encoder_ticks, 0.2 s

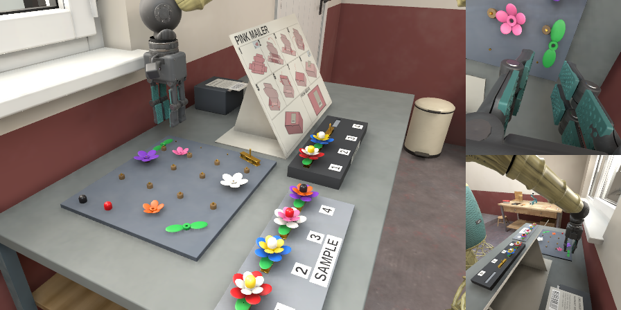R joints 127 25 31 83 -45 -62 -43, 864 -235 80, -1 1 -100, 95 -33 -1, 33. Torso joints 525. Base. Camera 594 529 404, 13 -87 -48, -99 -16 1
3495,2328,2406,2992,1535,1346,1562,33,525,0,0,2048

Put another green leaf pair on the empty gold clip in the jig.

3485,2327,2399,2991,1528,1363,1561,33,525,0,0,2048
